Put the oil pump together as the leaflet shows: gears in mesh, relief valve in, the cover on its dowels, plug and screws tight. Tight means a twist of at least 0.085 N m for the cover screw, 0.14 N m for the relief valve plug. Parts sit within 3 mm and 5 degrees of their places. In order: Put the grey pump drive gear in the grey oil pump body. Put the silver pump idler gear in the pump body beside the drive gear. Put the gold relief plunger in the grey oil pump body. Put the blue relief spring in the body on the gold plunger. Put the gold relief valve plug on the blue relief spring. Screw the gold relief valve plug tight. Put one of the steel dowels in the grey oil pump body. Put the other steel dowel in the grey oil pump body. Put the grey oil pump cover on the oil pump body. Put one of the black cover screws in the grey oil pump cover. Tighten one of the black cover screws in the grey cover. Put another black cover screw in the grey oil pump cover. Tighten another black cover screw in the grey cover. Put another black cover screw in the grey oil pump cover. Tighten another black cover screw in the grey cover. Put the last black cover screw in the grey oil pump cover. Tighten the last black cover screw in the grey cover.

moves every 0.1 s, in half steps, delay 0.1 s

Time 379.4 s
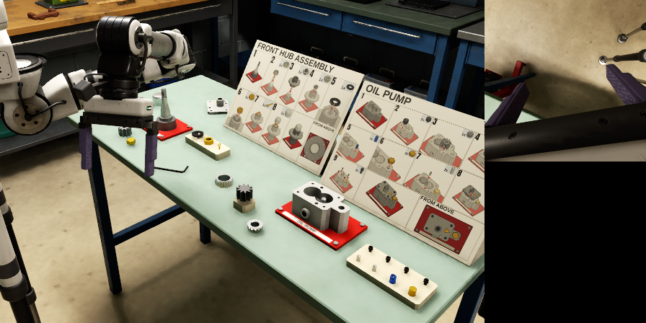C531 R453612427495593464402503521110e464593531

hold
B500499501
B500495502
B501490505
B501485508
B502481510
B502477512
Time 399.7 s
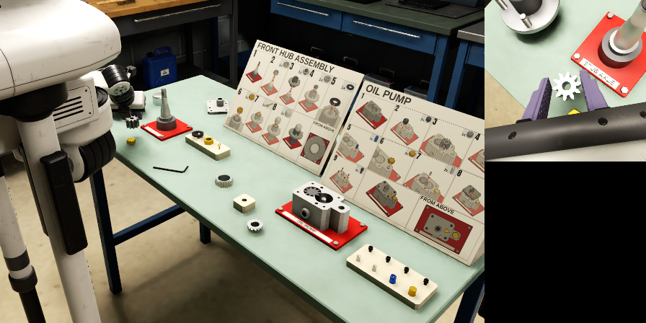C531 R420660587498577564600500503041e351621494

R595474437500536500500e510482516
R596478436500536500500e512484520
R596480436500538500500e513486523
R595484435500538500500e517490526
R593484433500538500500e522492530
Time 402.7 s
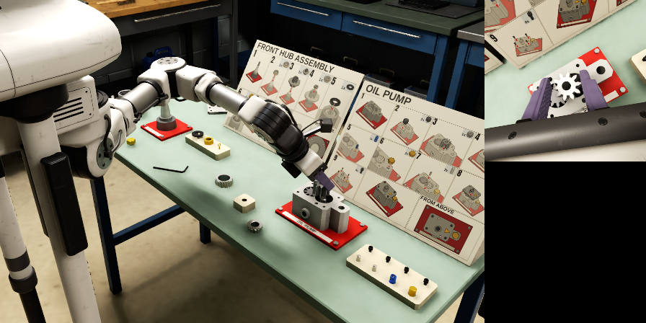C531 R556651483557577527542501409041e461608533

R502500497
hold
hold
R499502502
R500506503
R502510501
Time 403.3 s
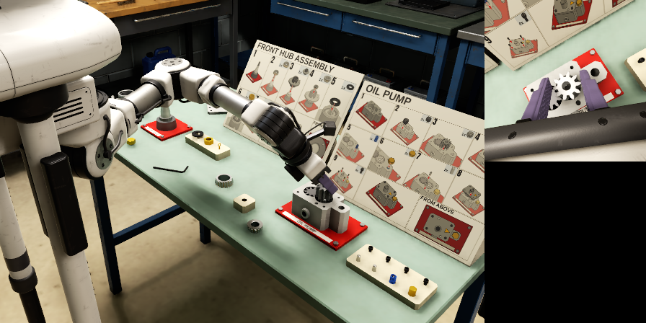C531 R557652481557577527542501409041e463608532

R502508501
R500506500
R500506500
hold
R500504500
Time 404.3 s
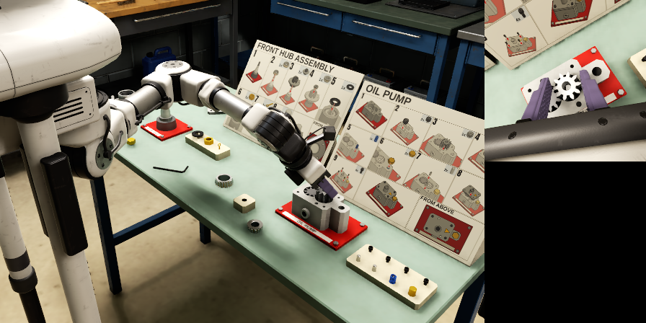C531 R557655482557577527542501409041e463610532

R500518500
R498512499
R498506499
R500504500500500500511
hold
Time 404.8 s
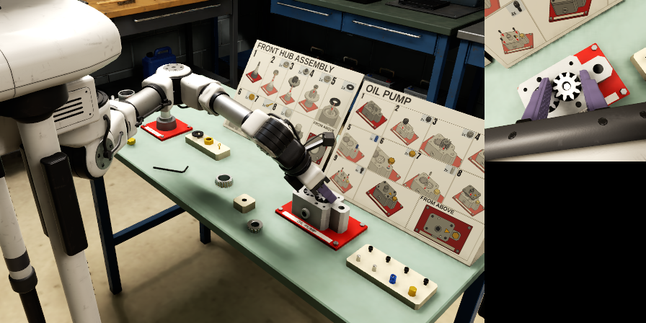C531 R557659482557577527542501409041e463612532

hold
hold
hold
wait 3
R503486492500500500476
R510474480500504500500
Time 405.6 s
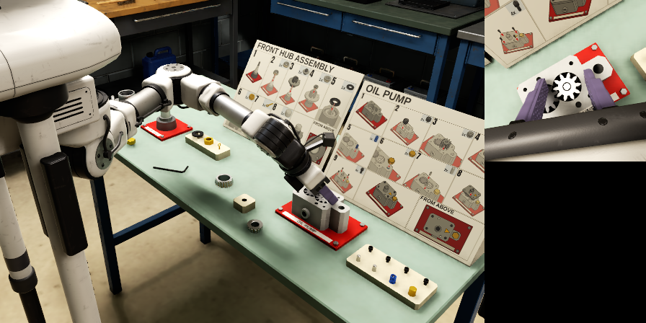C531 R557658482557577527542501409052e464611532

R527472453501510498500
R542480427500516497500e560488469
R553492407500524497500e568490462
R558498400500530497500
R559504396501532498500
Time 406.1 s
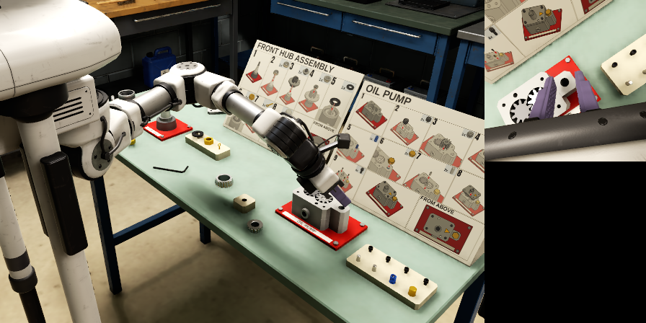C531 R566653468561576520532500405028e475609527

R558506393500534497500
R560512392500536497500
R558514393500536497500
R557520395500532497500
R555524398498530496500
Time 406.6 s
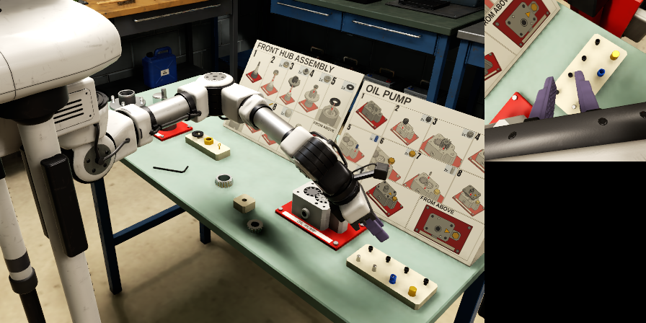C531 R582656440565576502502501400028e492611513

R547526415498524496500
R536526434500516497500
R523520457500510500500
R514514473498506499500
R506508489
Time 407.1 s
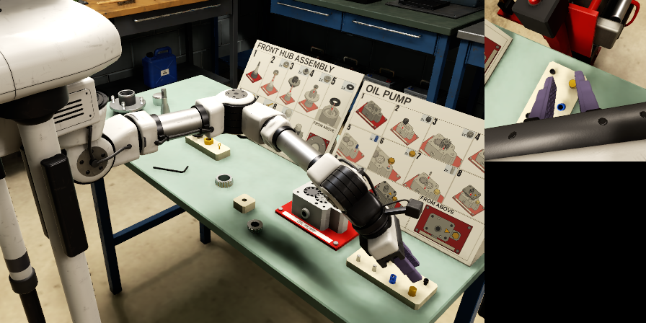C531 R593662420566575489483500401028e503616500

hold
R500500500500500500500
R500500500
R500502500
R502512501
R502524501e499504502
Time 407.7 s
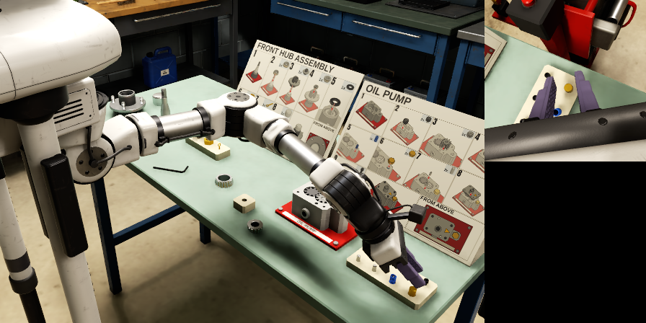C531 R594664419566574488482500402028e503617499

R502530501e500506500
R502526501e501514496
R500520500e501514496
R500512500
R499510502
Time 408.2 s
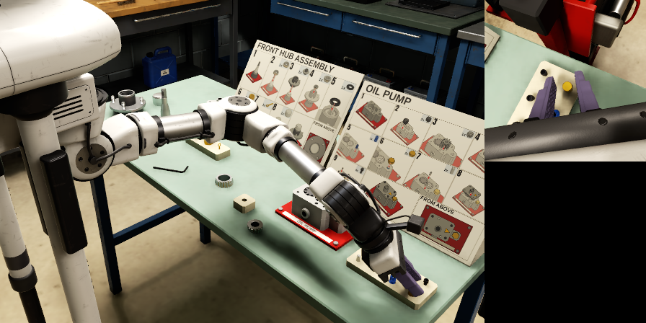C531 R594670419566574488482500402028e503620499

hold
R500500500500500500472
hold
hold
hold
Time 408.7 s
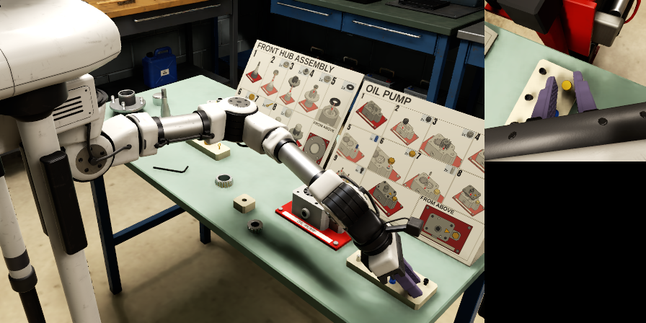C531 R594670419566574488482500402017e503620499

hold
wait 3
R499486502
R497470508500498500500
R486458527500494500500
R473454550500492500500
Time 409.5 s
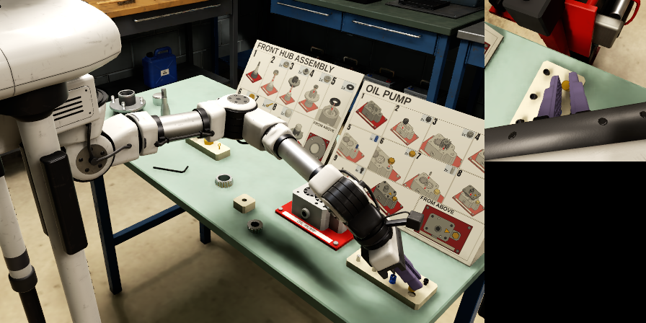C531 R594666420566574489483500401012e503618500

R463452573500488500500
R459458585502484501500
R455464589500482500500
R456470592500480500500
R454474594500480500500e438476553
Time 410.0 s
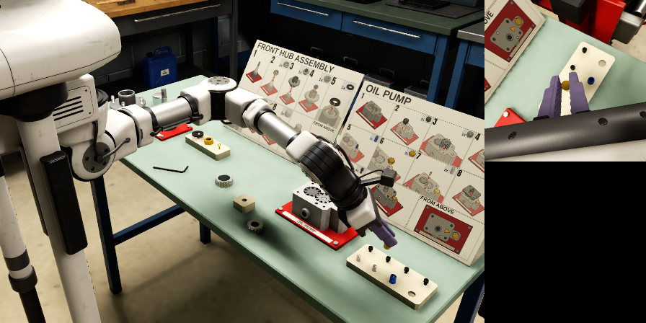C531 R582654443567574499498500400012e489612516

R453478593502480501500
R451486594502480501500
R454490591500482500500
R461502579500486500500
R469508562500492500500
